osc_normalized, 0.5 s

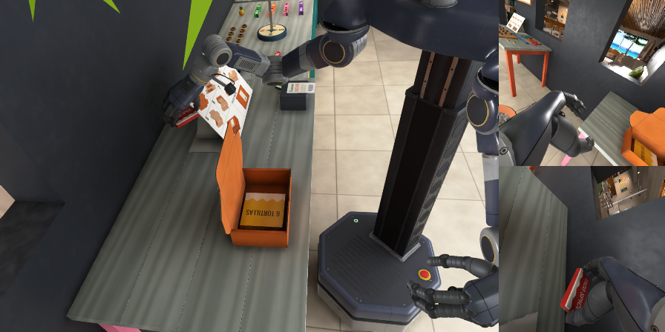R 490 -476 257, 6 -46 -89, 99 12 0, 80, tips 15 0 125, 21 95 126, 4 95 125, -12 90 122, -27 92 108. L 441 311 320, 13 -81 -57, -99 -17 1, 48, tips 14 -15 124, 24 -78 125, 6 -79 125, -10 -41 67, -21 -39 60. Base. Camera 779 391 874, -35 -62 -70, -80 59 -12

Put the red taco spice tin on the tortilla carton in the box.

[-0.273, 0.607, 0.425, 0.009, 0.001, 0.592, -0.36, 0.000, 0.000, 0.000, 0.000, 0.000, 0.000, 0.000, 0.000, 0.000, 0.000, 0.000, 0.000, 0.000, 0.000, 0.000, 0.000, 0.000, 0.000, 0.000, 0.000, 0.000, -0.01, 0.000, 0.000, 0.000, 0.000, 0.000, 0.000, 0.000, 0.000, 0.000, 0.000, 0.000, 0.000, 0.000, 0.000, 0.000, 0.000, 0.000, 0.000]
